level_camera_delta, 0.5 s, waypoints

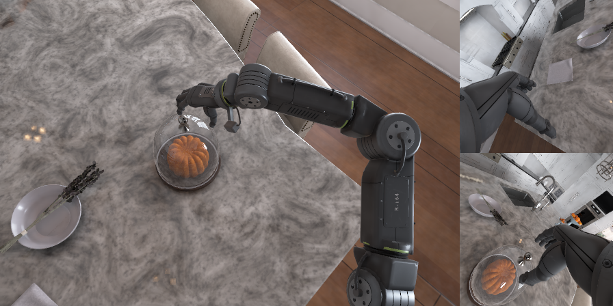R -40 677 457, -14 99 6, -92 -15 35, 69, tips 13 -2 104, 18 80 106, 4 80 105, -10 81 102, -23 82 89. L -117 651 -114, 0 100 0, 100 0 0, 81, tips 13 10 103, 18 -89 104, 3 -90 105, -11 -90 102, -24 -88 86. Camera 1009, 5 88 47, 100 -6 0

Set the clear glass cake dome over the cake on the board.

R539493460502500506501t500500500i500500500m500500500r500499501l500500500 L500500500500500500500
